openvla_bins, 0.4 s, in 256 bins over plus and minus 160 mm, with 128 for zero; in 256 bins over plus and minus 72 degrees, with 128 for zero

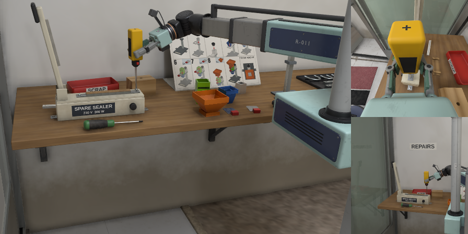R -144 -231 1404, -81 52 -26, -48 -34 81, 41. Base. Camera 1296, 3 -93 -37

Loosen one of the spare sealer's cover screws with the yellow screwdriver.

96 120 114 128 128 128 84 128 128 128
